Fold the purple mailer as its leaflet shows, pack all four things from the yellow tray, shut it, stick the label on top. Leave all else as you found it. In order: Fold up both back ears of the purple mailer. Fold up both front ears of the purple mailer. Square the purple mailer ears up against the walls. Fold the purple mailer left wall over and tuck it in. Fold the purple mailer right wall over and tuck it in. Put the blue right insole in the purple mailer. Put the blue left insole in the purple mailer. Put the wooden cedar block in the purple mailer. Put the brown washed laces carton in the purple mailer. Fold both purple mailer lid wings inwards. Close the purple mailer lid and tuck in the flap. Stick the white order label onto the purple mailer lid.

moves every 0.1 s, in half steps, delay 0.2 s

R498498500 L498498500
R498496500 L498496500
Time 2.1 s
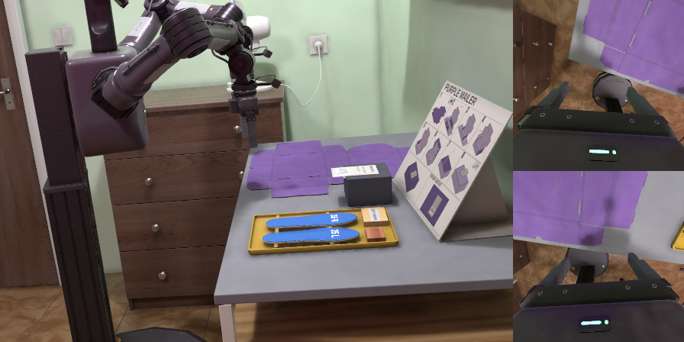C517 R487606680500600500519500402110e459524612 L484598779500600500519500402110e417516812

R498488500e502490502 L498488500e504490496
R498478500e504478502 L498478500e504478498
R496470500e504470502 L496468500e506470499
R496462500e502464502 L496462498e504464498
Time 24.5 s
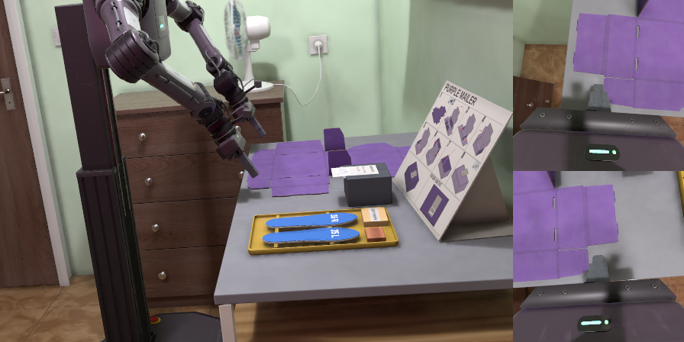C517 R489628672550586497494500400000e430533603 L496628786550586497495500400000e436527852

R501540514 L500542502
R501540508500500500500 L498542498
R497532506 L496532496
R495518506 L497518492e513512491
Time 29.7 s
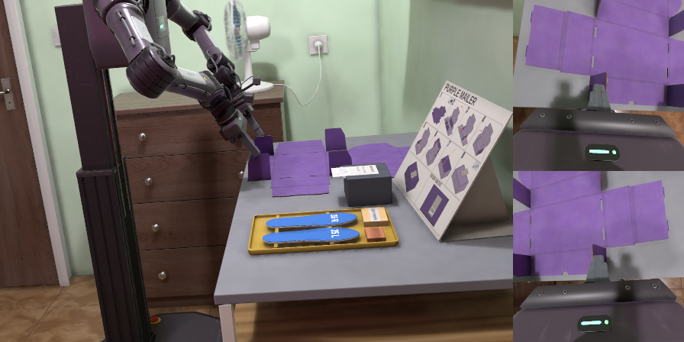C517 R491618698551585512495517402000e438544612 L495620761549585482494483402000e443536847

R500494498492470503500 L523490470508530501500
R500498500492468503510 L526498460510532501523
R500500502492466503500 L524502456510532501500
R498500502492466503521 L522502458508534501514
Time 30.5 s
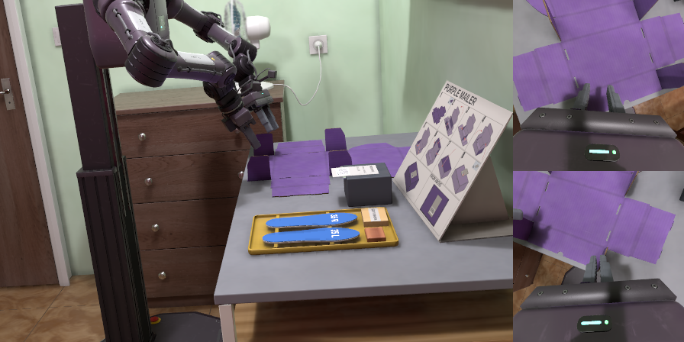C517 R491614697539589523540507409007e438537608 L505615748538588473452494413038e454537841

R498498502494468503500 L522506460506534501500
R498498500492466501506 L518508461506534501509
R498498500492466501500e524490506 L517512463506534501500e540500459
R496498502492466503507 L515514465506532501508
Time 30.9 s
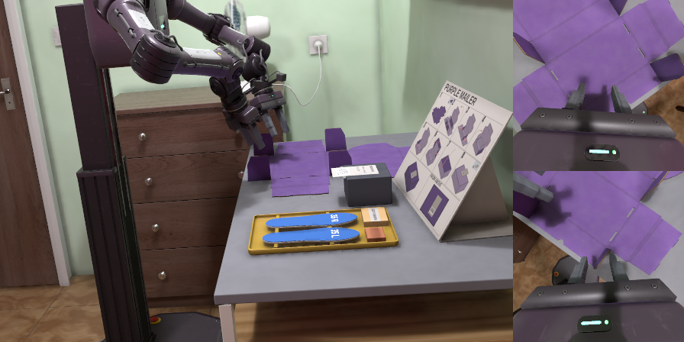C517 R491614697530591527562503422046e441536609 L511617739529590469430498428055e463540832

R496500502492466503500 L513518467506532501500
R498500500492468503507 L511522467504534500509
R498498500492468503500 L511522469502536500500
R498496500492466503506 L511524469502534500508
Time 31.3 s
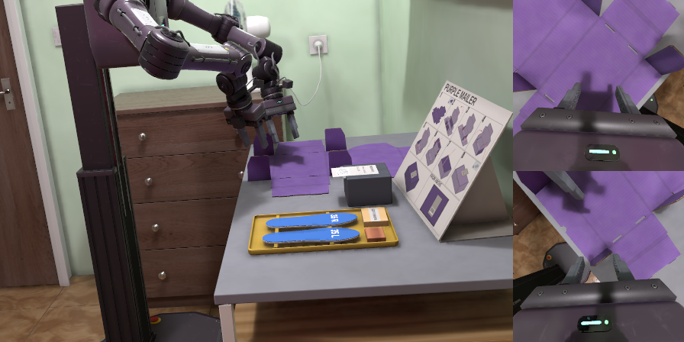C517 R491614697521594528580500441059e445534610 L514621731520592467414500449072e471541824

R496498500492466503500 L511526469504534500500
R498498500492466503507 L511524471504534500509
R496498500492466503500 L509524471502534500500
R496498500492468501507 L509526471502534500509
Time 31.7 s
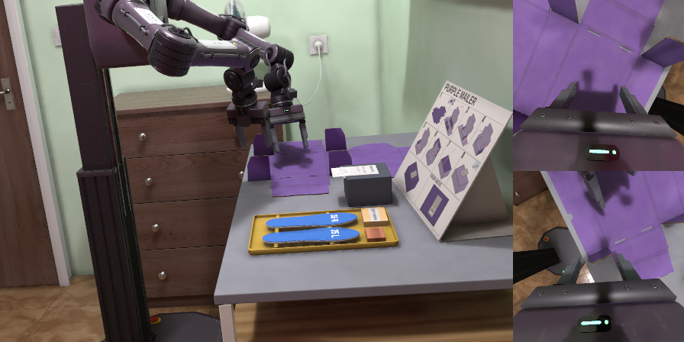C517 R491613697511596526593499464072e450533612 L517627724510593465403501474089e476541814

R496498500492468501500 L509526471504534500500
R498498498492468503500 L509524473504532500500
R498498500496480502500 L505512484502520500500
L500502496
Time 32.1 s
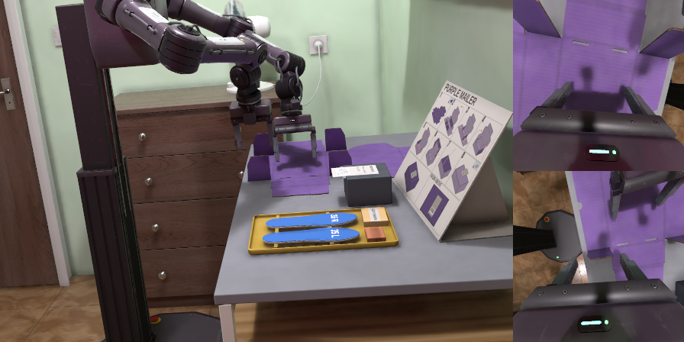C517 R491613696503597522599499489080e455533616 L520633717500594465400500501100e481541802

hold
hold
hold
R500500502
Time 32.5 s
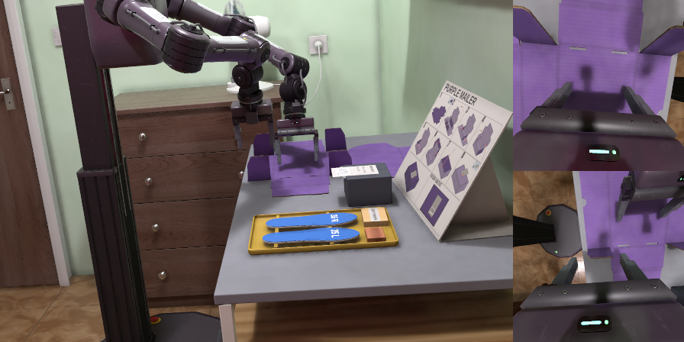C517 R491613696502598521600500495080e457533617 L521634716498594466400500506100e483541797

L500500504
R500498504
hold
R498498502
